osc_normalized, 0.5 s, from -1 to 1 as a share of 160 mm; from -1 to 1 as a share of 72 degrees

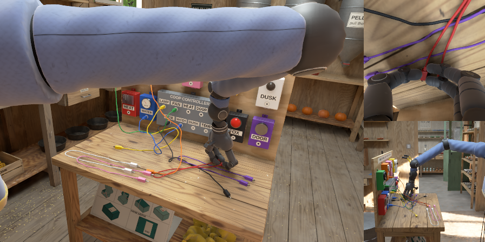R 849 -386 7, 26 -9 -96, 36 93 1, 7, tips 0 -16 156, 15 14 157, -15 14 158. Base. Camera -6 -683 542, 80 48 -37, 54 -84 8

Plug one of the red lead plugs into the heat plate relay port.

[-0.001, -0.002, -0.004, 0.002, 0.000, 0.000, 0.83, 0.000, -0.014, 0.031, 0.000, 0.036, 0.029, 0.000, 0.037, 0.025, 0.000, 0.000, 0.000]
